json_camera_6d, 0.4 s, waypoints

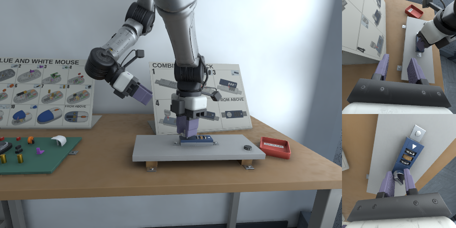R 46 47 581, -3 96 26, 63 22 -74, 25. L -80 -56 649, 80 55 24, 10 27 -96, 46. Base. Camera 275, 3 -96 -26
{"right": {"position": [0.046, 0.047, 0.581], "rotation": [0.775, -0.145, 0.615, 0.631, 0.220, -0.744], "gripper": 0.025}, "left": {"position": [-0.080, -0.056, 0.649], "rotation": [0.595, -0.788, -0.156, 0.101, 0.266, -0.959], "gripper": 0.046}, "base": [0.000, 0.000, 0.000]}

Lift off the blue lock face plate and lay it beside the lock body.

{"right": {"position": [0.046, 0.042, 0.580], "rotation": [0.767, -0.146, 0.625, 0.641, 0.219, -0.736], "gripper": 0.000}, "left": {"position": [-0.080, -0.056, 0.650], "rotation": [0.595, -0.788, -0.156, 0.101, 0.266, -0.959], "gripper": 0.046}, "base": [0.000, 0.000, 0.000]}
